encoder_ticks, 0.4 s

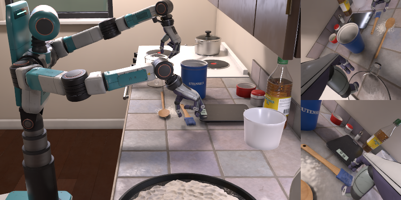R joints 103 43 -83 54 84 -63 5, 751 -356 950, 0 0 -100, 99 11 0, 51, tips 15 15 122, 24 81 123, 6 81 123, -9 31 79, -19 32 71. L joints 118 8 -82 32 92 -97 0, 681 88 1080, -35 17 -92, -83 40 39, 34, tips 15 -23 122, 24 -72 123, 6 -72 123, -8 -31 78, -18 -32 71. Torso joints 269. Camera 619 -1641 1519, -1 93 -37, 100 1 -1
3223,2539,1106,2659,3001,1328,2100,51,15,15,122,24,81,123,6,81,123,-9,31,79,-19,32,71,3391,2136,1112,2415,3091,939,2051,34,15,-23,122,24,-72,123,6,-72,123,-8,-31,78,-18,-32,71,269

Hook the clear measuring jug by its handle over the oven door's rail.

3227,2543,1078,2666,3015,1346,2108,52,15,14,122,24,82,123,6,81,123,-9,32,78,-18,32,71,3381,2152,1112,2448,3091,947,2068,34,15,-23,122,24,-71,123,6,-72,123,-8,-31,78,-17,-32,71,268
